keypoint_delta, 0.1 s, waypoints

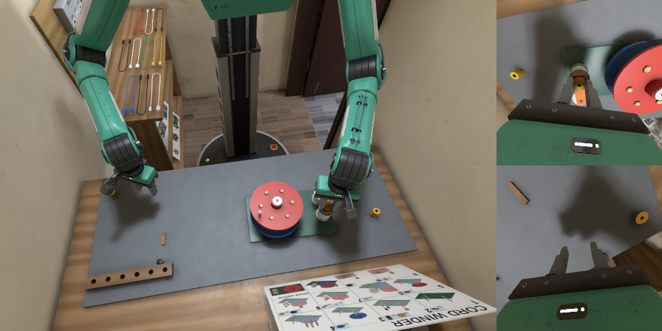R -327 771 423, 1 100 0, -95 1 31, 44. L 240 733 349, 0 100 0, -99 0 17, 25. Base. Camera 851, 0 83 56, 100 0 0

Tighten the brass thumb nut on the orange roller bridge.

R500500500500500500500500499 L500500500509501511492501489 B500500500
